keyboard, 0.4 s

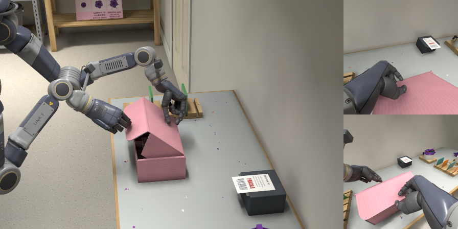R -154 868 1364, 41 74 53, 79 0 -61, 6, tips 15 31 124, 16 62 125, 6 43 74, -10 40 66, -21 39 60. L 2 905 1428, -10 80 -59, -97 -22 -13, 5, tips 15 -33 124, 15 -63 125, 7 -43 74, -10 -40 66, -22 -39 59. Base. Camera 1041, 0 53 85, 100 0 0

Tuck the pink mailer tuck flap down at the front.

R> d15 f30 w2 index -1 1 0 L> a3 f2 l3 z6 thumb -1 1 0
